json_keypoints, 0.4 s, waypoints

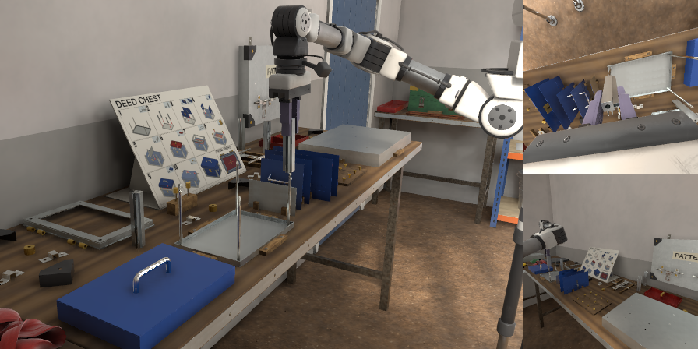R 691 317 235, -3 -2 -100, 15 99 -2, 25. Base. Camera 385 1348 445, 32 -90 -28, -94 -34 2
{"arm": {"points": [693.7, 319.5, 354.5, 687.1, 295.1, 235.1, 694.0, 339.3, 234.0]}, "base": [0.0, 0.0, 0.000]}

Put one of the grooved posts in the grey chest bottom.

{"arm": {"points": [694.6, 319.8, 346.4, 690.2, 307.5, 226.7, 693.3, 327.5, 226.2]}}
